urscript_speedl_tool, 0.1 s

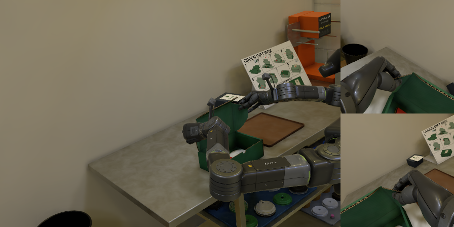R 212 717 1694, -86 51 3, 1 -3 100, 0, tips 15 38 124, 21 51 125, 4 51 125, -13 51 122, -28 51 110. L -2 715 1512, 12 51 85, 99 3 -16, 0, tips 15 -38 124, 19 -51 125, 4 -51 125, -13 -51 121, -28 -49 109. Base. Camera 914, -6 38 92, 99 14 0

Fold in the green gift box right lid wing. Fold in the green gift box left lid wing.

speedl(in_tool([-0.001, -0.045, -0.001, -0.71, 0.01, 0.44]), a=5) # right
rq_move(255) # right
set_thumb([0.000, 0.000, 0.000]) # right
set_index([0.000, 0.000, 0.000]) # right
set_middle([0.000, 0.000, 0.000]) # right
set_ring([0.000, 0.000, 0.000]) # right
set_little([0.000, 0.000, 0.000]) # right
speedl(in_tool([-0.001, 0.038, 0.000, 0.69, -0.02, -0.42]), a=5) # left
rq_move(255) # left
set_thumb([-0.008, -0.011, 0.003]) # left
set_index([0.000, 0.000, 0.000]) # left
set_middle([-0.002, -0.008, 0.012]) # left
set_ring([0.000, 0.000, 0.000]) # left
set_little([0.014, -0.004, 0.005]) # left
set_base([0.000, 0.000, 0.00])
